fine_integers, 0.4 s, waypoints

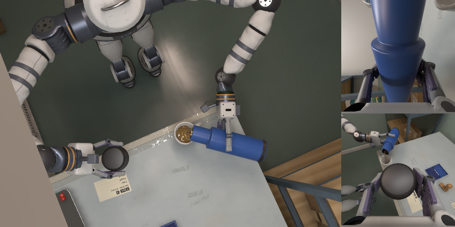R 499 -170 316, 28 65 -71, 92 -40 0, 70. L 594 162 141, 91 -38 -16, -18 0 -98, 71. Camera 563 -15 1378, -11 4 -99, 40 92 -1
49866,-16981,31589,-21506,-14084,-8833,7050,59391,16167,14104,-11536,16145,-14303,7119

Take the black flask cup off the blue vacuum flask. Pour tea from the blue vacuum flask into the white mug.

49851,-17058,31653,-21506,-14086,-8840,6083,59347,16151,14234,-11477,16145,-14276,6158
